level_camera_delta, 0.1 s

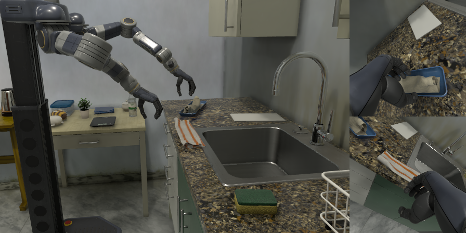R -112 342 1229, 4 99 10, 99 -5 12, 33, tips 15 23 124, 21 71 125, 4 71 125, -13 71 122, -28 73 109. L 55 310 1548, 0 100 0, -99 0 -12, 42, tips 15 -18 125, 21 -75 125, 4 -75 126, -12 -75 121, -28 -78 109. Base. Camera 1334, 0 27 96, 100 1 0

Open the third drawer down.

R499499503500500500501t500500500i500500500l500501500 L499500503500500500501t500500500i500500500m500500500r500500500l500500500 B500500500
